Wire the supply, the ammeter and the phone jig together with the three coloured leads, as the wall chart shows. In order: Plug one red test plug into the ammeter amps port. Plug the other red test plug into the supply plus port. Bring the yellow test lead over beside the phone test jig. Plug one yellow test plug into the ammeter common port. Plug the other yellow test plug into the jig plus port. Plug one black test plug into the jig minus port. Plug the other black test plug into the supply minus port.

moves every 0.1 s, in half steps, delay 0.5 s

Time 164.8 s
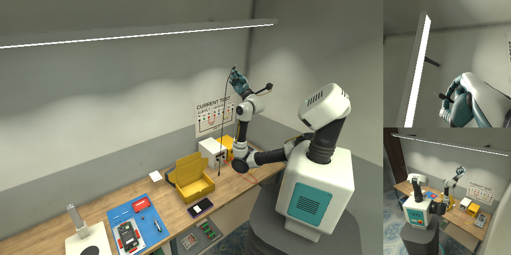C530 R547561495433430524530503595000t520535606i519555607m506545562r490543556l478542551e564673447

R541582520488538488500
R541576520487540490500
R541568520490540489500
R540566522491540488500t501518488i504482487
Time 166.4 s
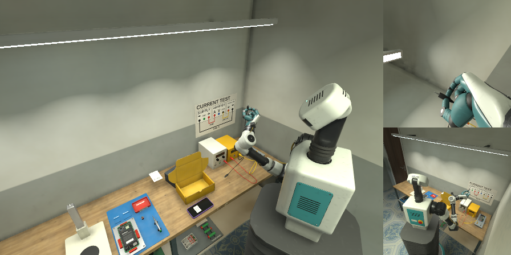C530 R578622514470462587595488528000t520536606i519555608m506545562r490543556l478542551e626692449

R533544515485524470500
R533544515485524470500
R530544516485524467500t500516490i504483488r500500499
R530542516485522467500t500512493i503486491
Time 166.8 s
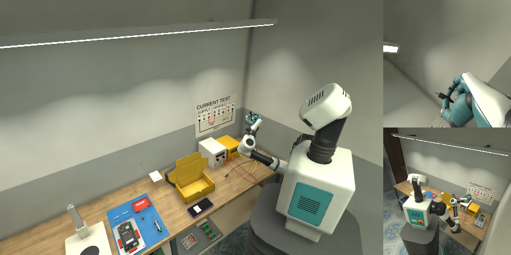C530 R586633519482473595595471510000t520536606i519555608m506545562r490543556l478542551e636689451

R529540513485522467500t499507496i502490494
R529538513482520468500
R529536513482520468500
R528536515482518468500
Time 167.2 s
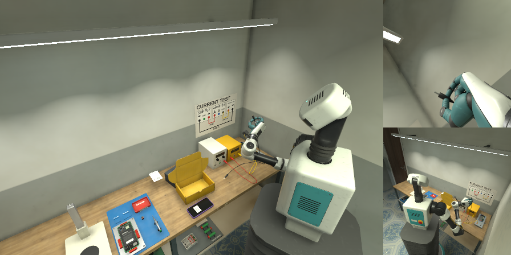C530 R593643522494485599588452498000t520536606i519555608m506545562r490543556l478542551e644685452

R527536514480518467500
R527536514480518467500
R527534514480516467500
R527536514480516467500
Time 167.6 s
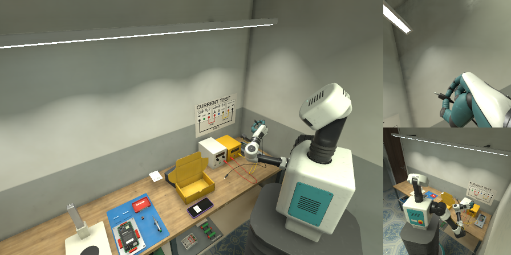C530 R599651525504495600576435494000t519535606i519555608m506545562r490543556l478542551e649683453

R527534514479516466500
R527534514479516466500
R524532515479514466500
R524532515478512468500
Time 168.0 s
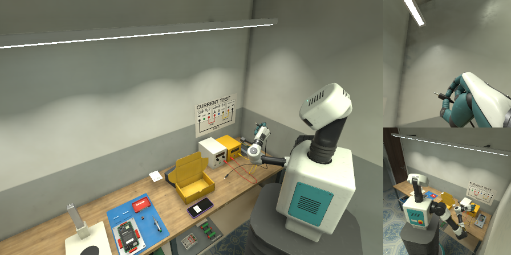C530 R606660529518507598556417496000t519535606i519555608m506545562r490543556l478542551e656678453

R524532515478512468500
R524530515478512468500
R523532516476512467500
R520530517476510467500
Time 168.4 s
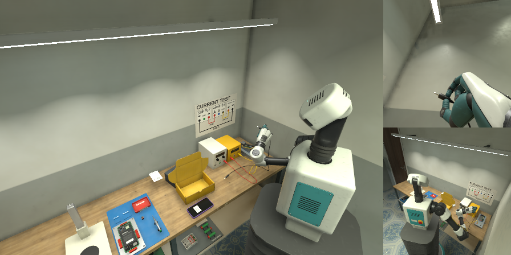C530 R612667532531515594535406504000t519535606i519555608m506545562r490543556l478542551e660675453

R520532517476510467500
R520532517476508467500
R519532519475508468500
R518532520475506468500
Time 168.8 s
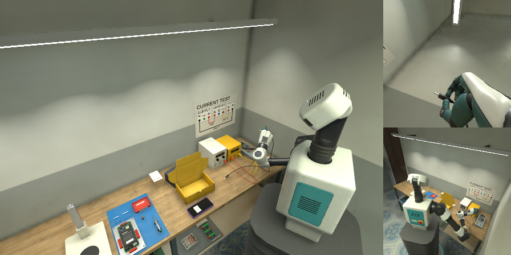C530 R618674535542521588514402517000t519535606i519555608m506545562r490543556l478542551e664672454

R516532519475506468500
R515532521473504467500
R514532523472504469500
R513532524472502469500
